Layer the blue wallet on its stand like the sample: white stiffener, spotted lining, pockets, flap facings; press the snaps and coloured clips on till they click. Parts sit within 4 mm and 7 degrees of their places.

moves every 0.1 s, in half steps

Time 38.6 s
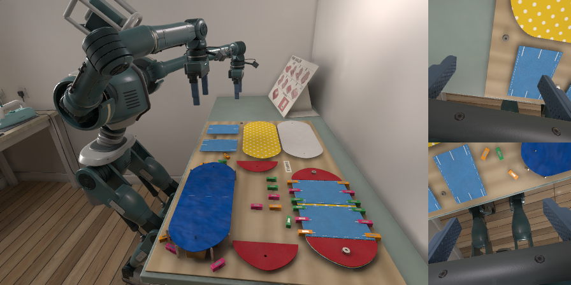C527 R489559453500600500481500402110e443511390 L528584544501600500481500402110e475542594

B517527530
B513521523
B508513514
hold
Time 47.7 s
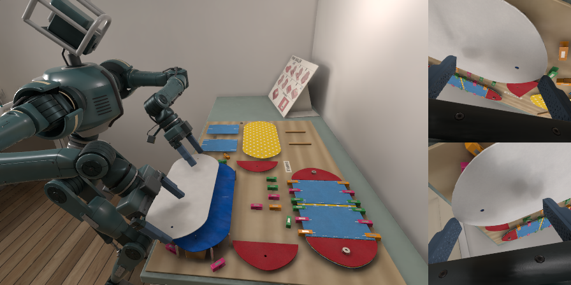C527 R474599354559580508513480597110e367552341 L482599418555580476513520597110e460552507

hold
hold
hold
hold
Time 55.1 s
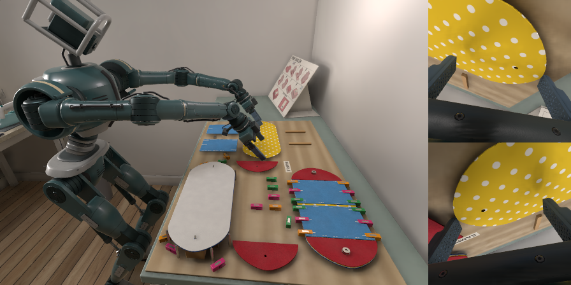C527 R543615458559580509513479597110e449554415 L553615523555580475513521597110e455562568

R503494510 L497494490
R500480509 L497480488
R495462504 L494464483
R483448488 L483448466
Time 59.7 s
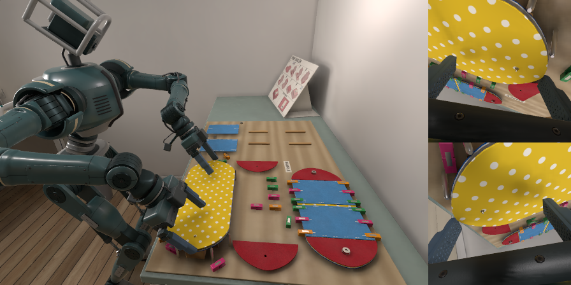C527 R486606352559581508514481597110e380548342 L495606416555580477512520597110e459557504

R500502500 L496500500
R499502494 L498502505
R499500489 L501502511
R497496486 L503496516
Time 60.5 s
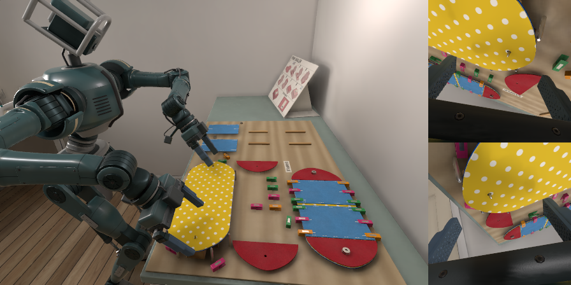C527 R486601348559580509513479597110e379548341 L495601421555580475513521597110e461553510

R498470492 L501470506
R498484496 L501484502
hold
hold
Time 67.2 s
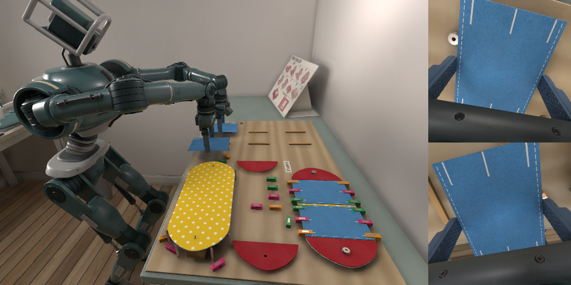C527 R489607456501600501487501401109e444538396 L503614511500600499514501599108e454556570

R448490389e450476393 L456474388
R448488389 L453478381
R447488390 L452480379
R448490389 L454478378
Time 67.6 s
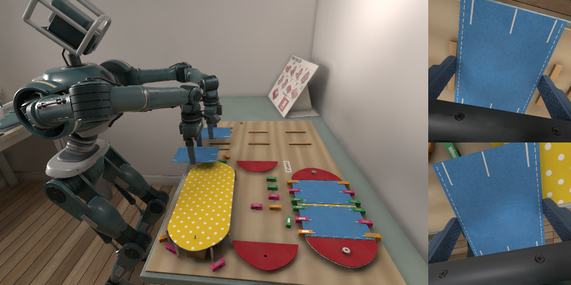C527 R479605435500600501487501401109e432535374 L494610489500600500514500599108e461555555

R448490389 L455478380
R448490389 L453480381
R448490389e409504428 L453480381
R448490389e404506436 L454478378
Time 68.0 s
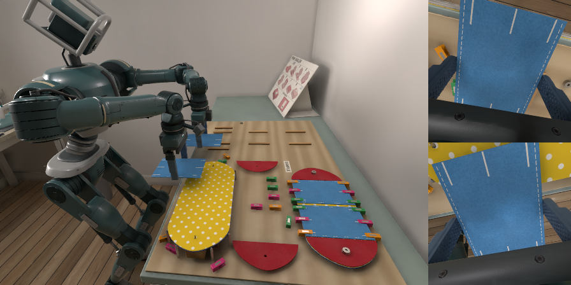C527 R468602411500600501487501401109e413536355 L483605463500600500514500599108e464553533

R449488391 L455478380
R452488397 L455480384
R461492419 L463484407
R473494444 L476488436
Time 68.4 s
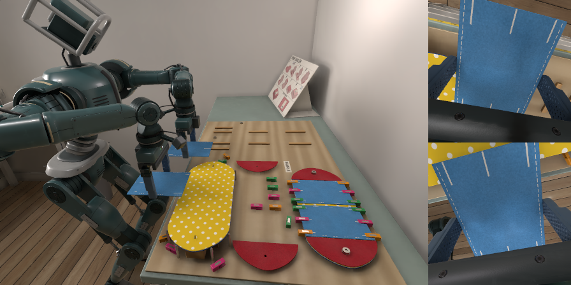C527 R456600386500600501487501401109e393540345 L472600435500600500514500599108e461550510

R487496473 L490494469
hold
R502500499498500501500 L500502500
hold
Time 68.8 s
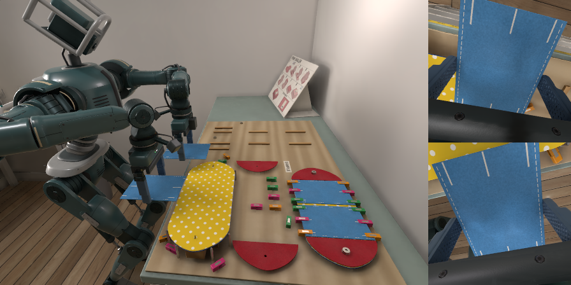C527 R454599383500600500487500401109e390541344 L471599431500600499514501599108e460550506

L500500500
hold
B502499500
B505494500
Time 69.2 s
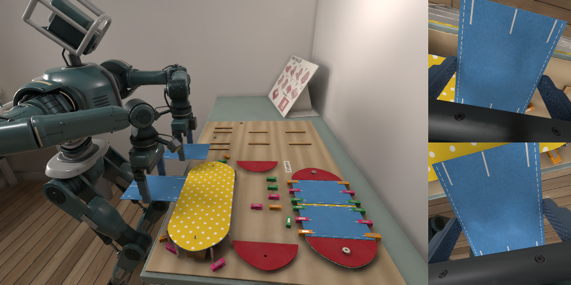C527 R455599382500600500487500401109e390541344 L471599431500600499514501599108e460550506

B510488500
B514481500
R500502500 B519475500
B522471501
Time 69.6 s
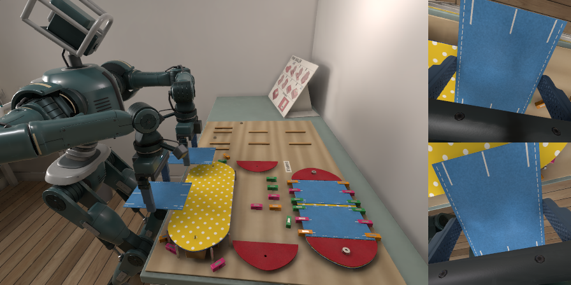C527 R460599373500600500487500401109e395541336 L477599421500600499514501599108e465550498

B525468501
B526466500
B526465500
B525467501
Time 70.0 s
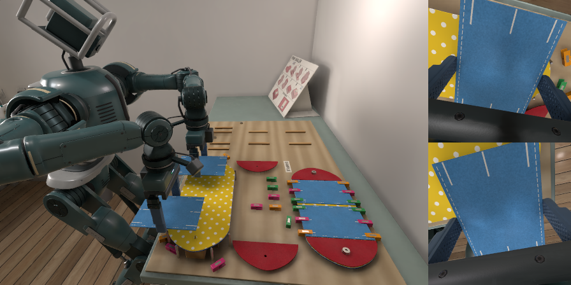C527 R469600358500600500487500401109e404541320 L485599407500600499514501599108e474550482

B524469501
B521473500
B518477500
B514483500
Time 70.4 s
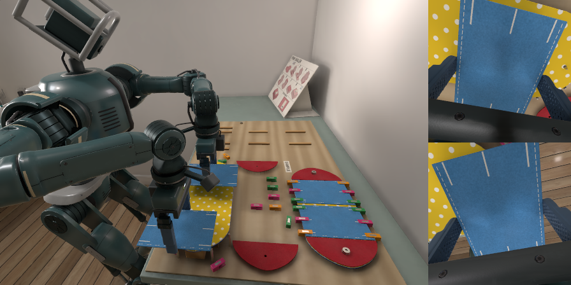C527 R477600344500600500487500401109e412541306 L493599392500600500513500599108e481550468

B509489500
B503495500
hold
hold
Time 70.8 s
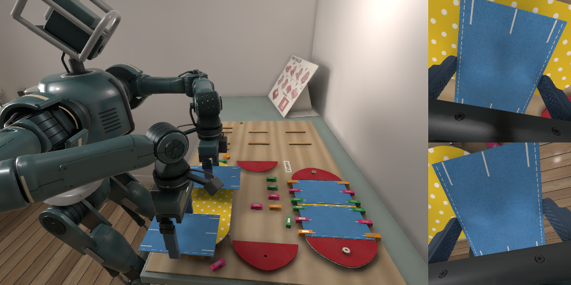C527 R478599342500600500487500401109e414541303 L495599390500600500513501599108e483550465

hold
hold
hold
L489512519
L481526534
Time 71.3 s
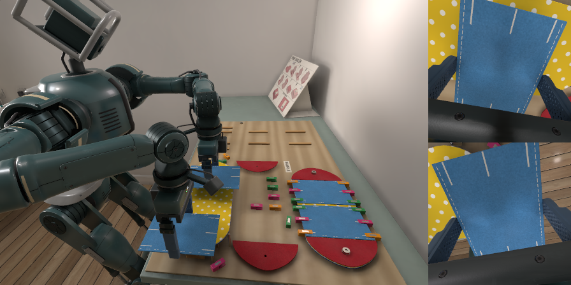C527 R478600342500600500487500401109e414541303 L494600392500600499513501599108e484550467

L480532536
L482532527
L489530514
L498526505
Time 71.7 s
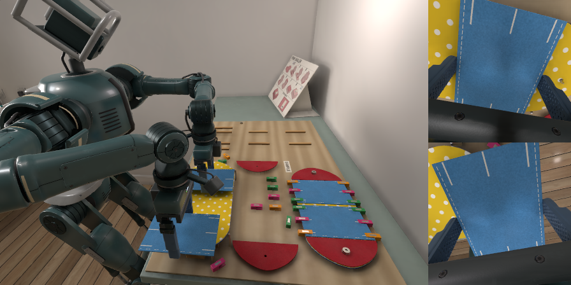C527 R478599342500600500487500401109e414541303 L490607398500600499513501599108e486554474

L500518500
L500512500
L500506500500502500500
hold
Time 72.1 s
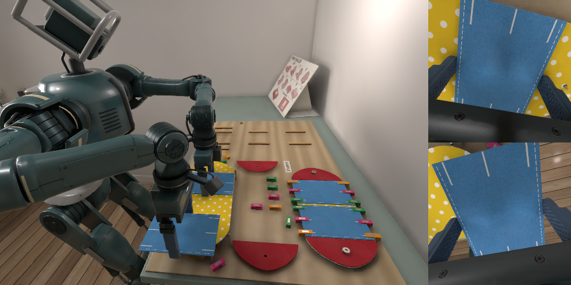C527 R478599342500600500487500401109e414541303 L490610398500600499513501599108e486555474

hold
hold
L500500500500500500510
hold
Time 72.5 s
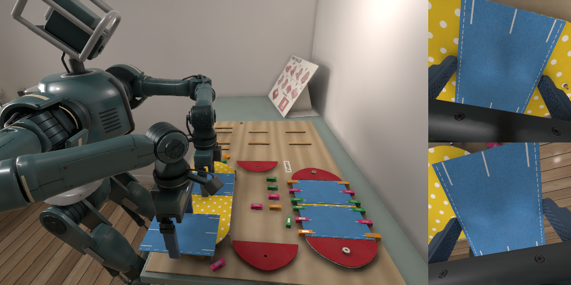C527 R478599342500600500487500401109e414541303 L490610398500600499514501599110e486555474

hold
L500498500
R502500517 L500494500
R506500548 L500486500
R509500578 L511478508
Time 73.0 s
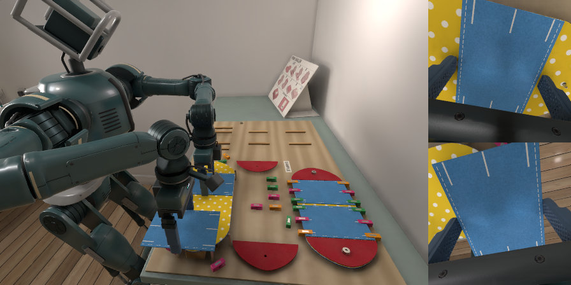C527 R479600347500600500487500401109e417540304 L490609398500600500514500599110e486555474

R512500597 L528472522
R514500607e577472540 L553472541
R513498609e578472546 L581480561
R512498592e566480544 L595486572
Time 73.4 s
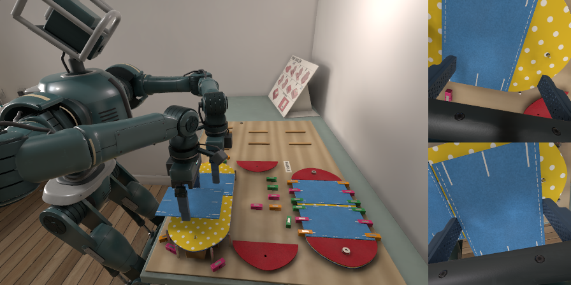C527 R482599369500600499487499401109e433535312 L501603406500600499514501599110e487552481

R507500564e545488534 L599488576
R503500534 L599486576
R501500515 L599486576
R501500506 L585490565
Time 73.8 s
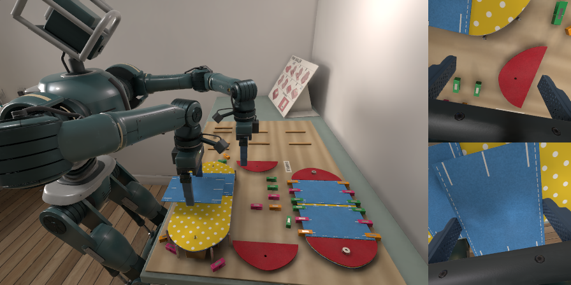C527 R483599378500600500487500401109e440533317 L524600423499600499514501599110e488550489

L560494546
L537496526
L520496513
hold
